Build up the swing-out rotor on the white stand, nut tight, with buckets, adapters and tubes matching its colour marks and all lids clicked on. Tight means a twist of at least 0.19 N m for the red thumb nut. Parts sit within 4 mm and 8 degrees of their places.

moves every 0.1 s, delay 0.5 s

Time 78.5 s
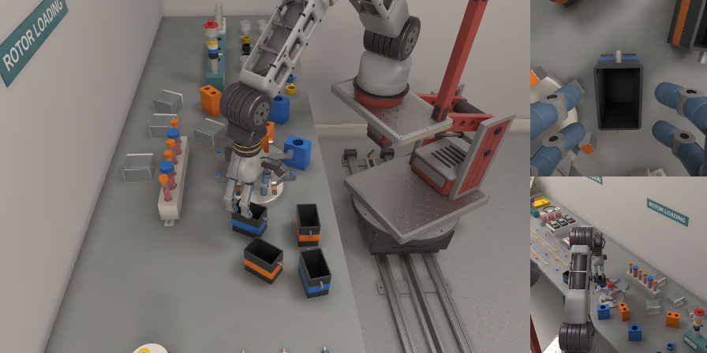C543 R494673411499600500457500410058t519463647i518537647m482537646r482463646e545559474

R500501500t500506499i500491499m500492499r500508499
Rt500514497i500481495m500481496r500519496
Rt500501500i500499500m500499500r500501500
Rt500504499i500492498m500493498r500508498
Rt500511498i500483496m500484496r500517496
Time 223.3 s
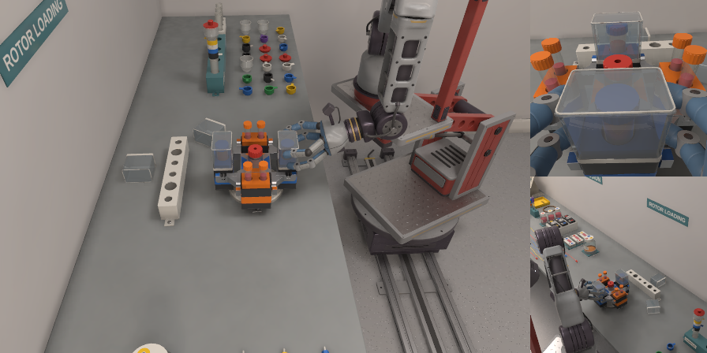C543 R519666449406533495496502600067t518457646i518540646m482540646r482458646e581551466

hold
R500500500
R500502500t500531493i500455485m500455485r500546486
Rt500511499i500483498m500483498r500517498
Rt500499500i500500501m500500501r500500501
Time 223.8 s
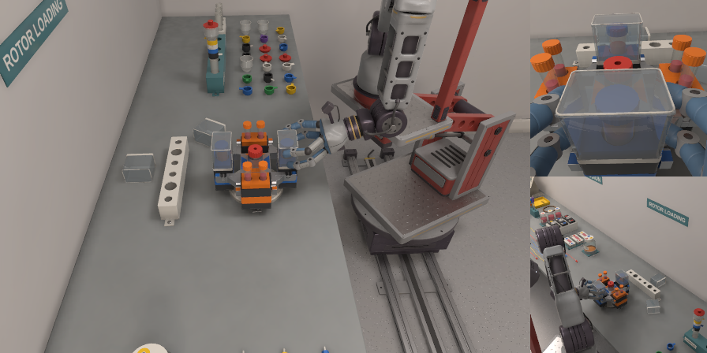C543 R519665449406534495496502600067t518457646i518540646m482540646r482458646e581549467

Ri500501500r500499500
Rm500500499
Rt500500499m500500499
Rt500498500i500502500m500502500r500498500
Rt500495500i500507500m500507500r500495500
Rt500495501i500508500r500494500
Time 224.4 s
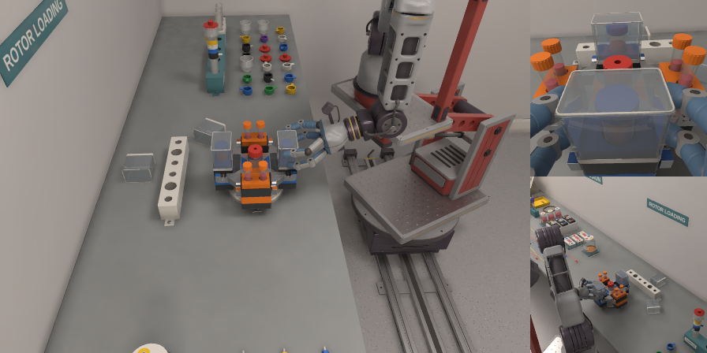C543 R519665449406534495496502600069t518456646i518541647m482542647r482456647e581550467

Rt500498501i500505500m500504500r500497500
R500498500i500501500r500500499
R500488500t500498500i500503500m500503500r500498500
R500476500m500504500r500497500
R497464501497501499500i500503500
R493458501491503497500
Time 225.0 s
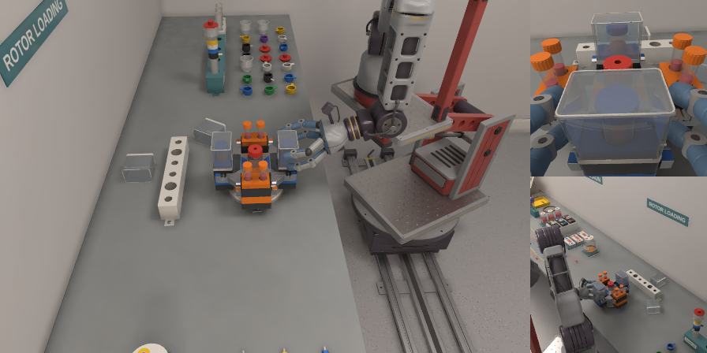C543 R519665449406534495496502600083t518450646i518549647m482549646r482450647e581550467

R483459502480509493500r500499500
R474466503469514490500
R469477504463518488500
R467485503462520488500
R466492503463522488500
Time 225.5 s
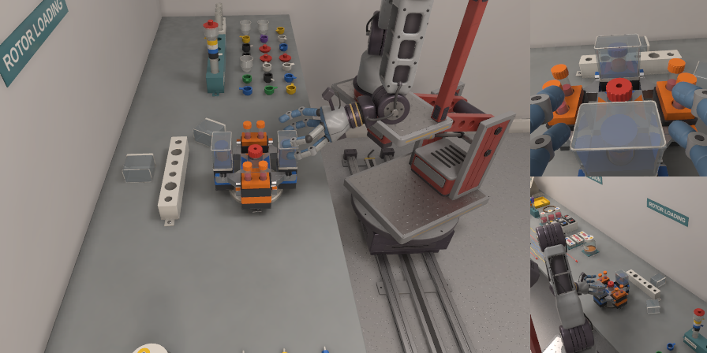C543 R518653449406535495497505600088t518448647i518552647m482553646r482448646e582542476

R467495504464523487500
R467497504465524487500
R467498503466526488500
R467499503467528488500
R467499503469529488500
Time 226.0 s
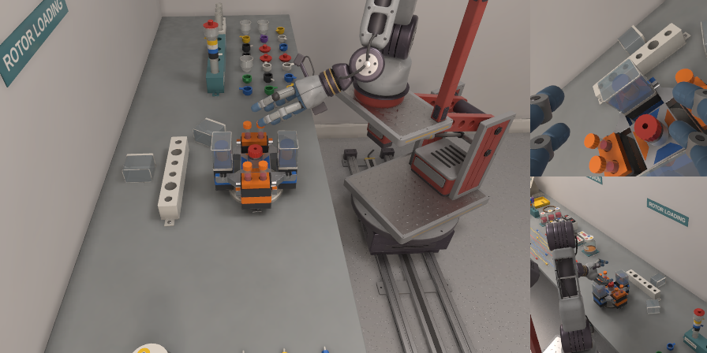C543 R503640451414551496531558575089t518448647i518553647m482553646r482447647e580530501

R467499504470530488500
R467500503471532488500
R467499503472533488500
R466500503474534488500
R466499504476535488500
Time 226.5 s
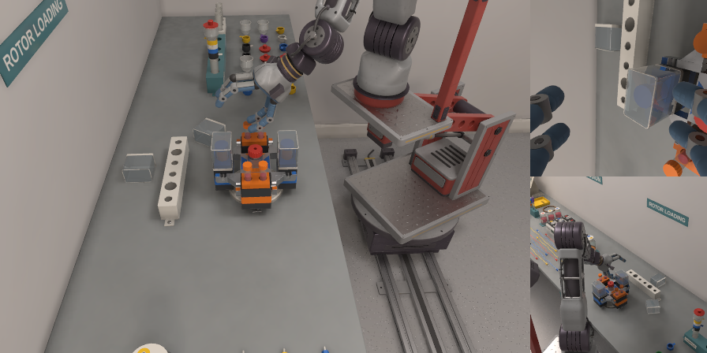C543 R485639453427568497568573504089t518448647i518553647m482553646r482447647e574529507

R467500503477536488500
R467499503478537488500
R466500503480538488500
R466500503482539488500
R466500503483540488500
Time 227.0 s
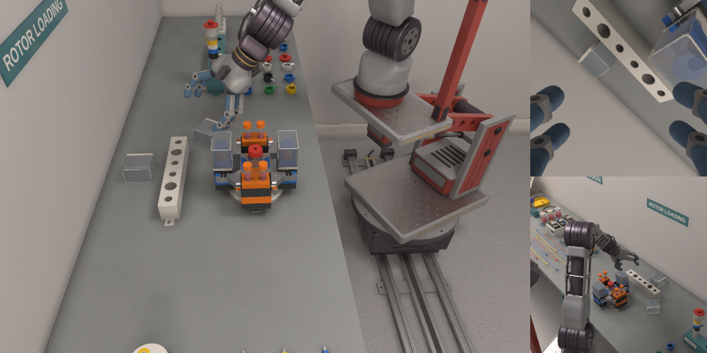C543 R467639455443582498559540430089t518448647i518553647m482553646r482447647e563532507

R466499503485541489500
R466500503487541489500
R466501503489541489500
R465503504490542489500
R466506503492542489500
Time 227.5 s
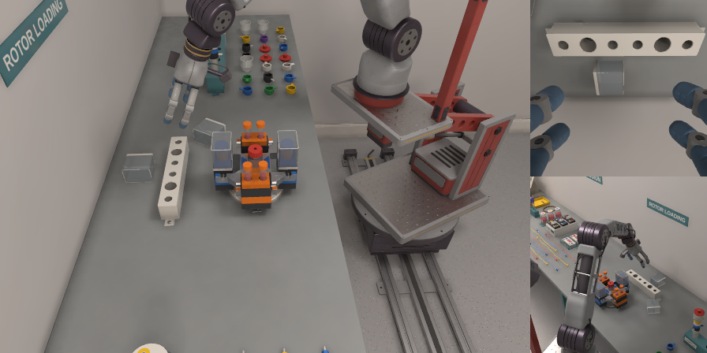C543 R449639457462593499498499400089t518448647i518553647m482553646r482447647e547540505

R466509504494542489500
R469515503496538491500
R471520502498534492500
R478525501499527494500
R485532502500518496500
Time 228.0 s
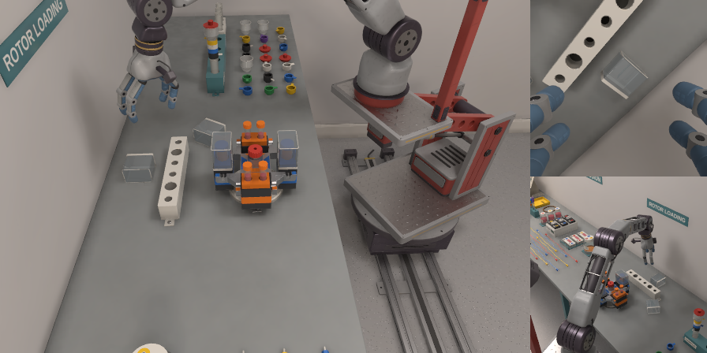C543 R431640459483598500427487433089t518448647i518553647m482553646r482447646e527556501

R492532501500510498500
R496535500
R499532500
R500534500
R500531500
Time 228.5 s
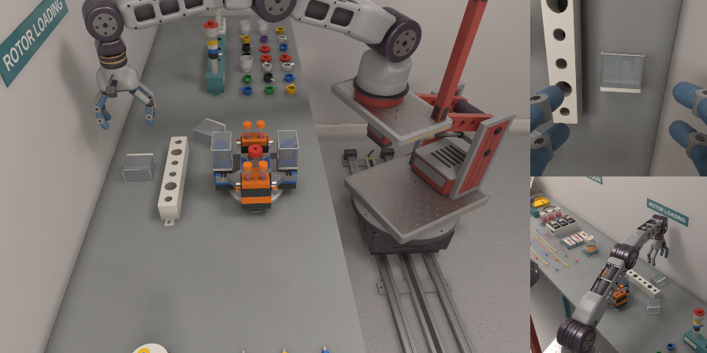C543 R418651461499600501401499490089t518448647i518553647m482553646r482447646e506586498

R500526500
R500516500
R500507500
hold
hold
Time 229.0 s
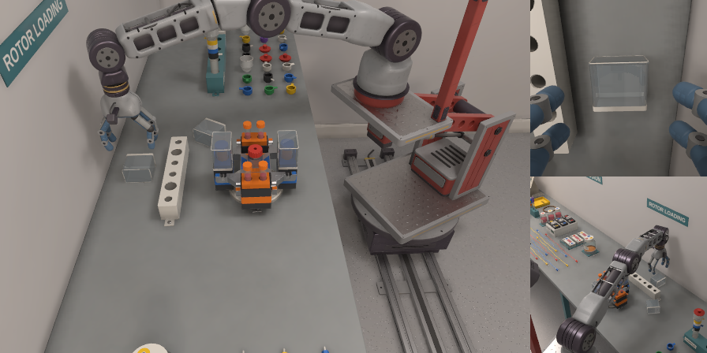C543 R416669461500600501400500495089t518448647i518553647m482553646r482447646e503595498

R500501500
R500506499
R499512499
R499515500
R499517500t500502500i500499500m500497500r500502500
R500520500t500505500i500496500m500494500r500505500
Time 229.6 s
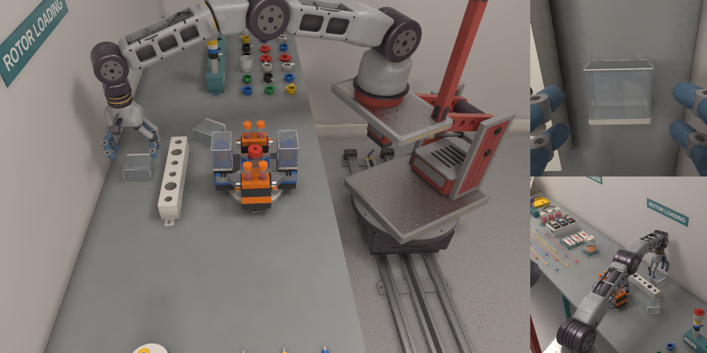C543 R416675461500600501400500495089t518448647i518553647m482553646r482447646e502597497

R500524500r500505500
R500521500i500496500m500496500r500504500
R500516500i500497500
R500508500t500498500i500499500m500498500r500502500
Rt500507500i500487499m500486499r500514499
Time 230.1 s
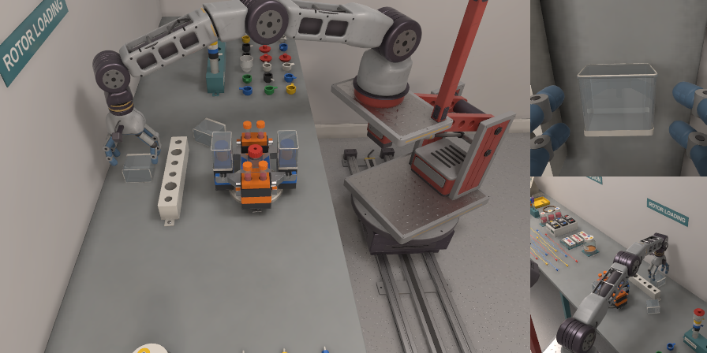C543 R416681461500600501400500495088t518448647i518553647m482553646r482448646e501600497

Rt501500500i500499500m500500501r500501500
Rt500502500i500498500m500500501r500500501
Rt500507500i500487499m500486499r500513499
Rt500525496i500463492m500462491r500537492
Rt500538489i500447479m500446478r500555478
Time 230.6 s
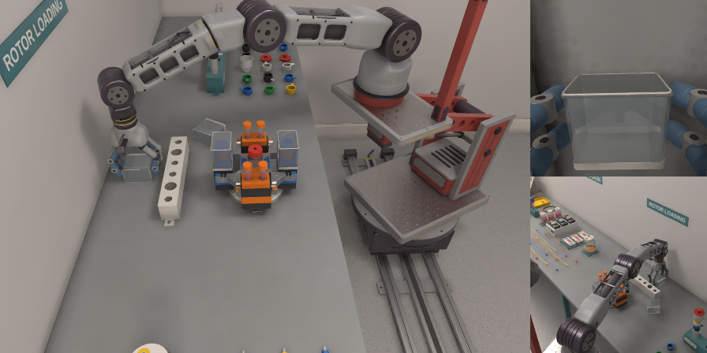C543 R416691461500600501400500495080t518452647i518548647m482547646r482453646e500605496

Rt500541487i500444475m500443475r500559475
hold
hold
R500490500
R501478500499500500500
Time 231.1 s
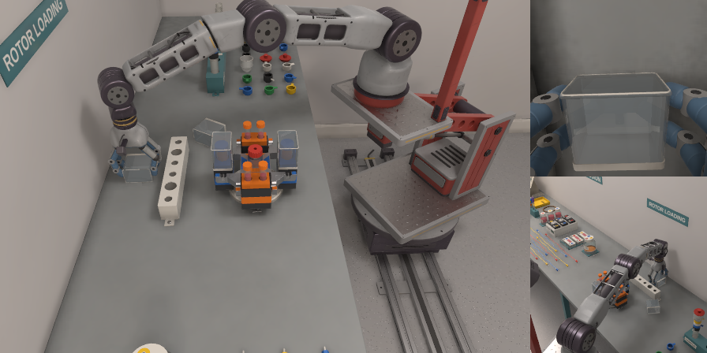C543 R416691461500600501400500495068t518456647i518541647m482541647r482457647e500604496

R507465502496500500500
R515459503492500500500
R526457505486500499500
R536462507480500498500
R543466509476501499500
R547471509473501499500
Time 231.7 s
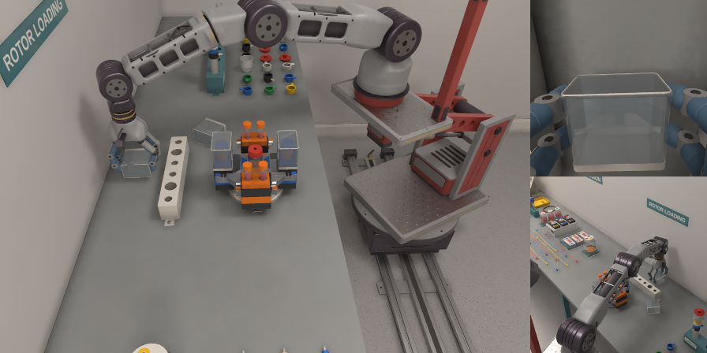C543 R416685461500600499400500495067t518458646i518541646m482541646r482458646e501602497

R551476510470500498500
R554479510469499498500
R555481510468499498500
R555482510468500497500
R554482509468500497500
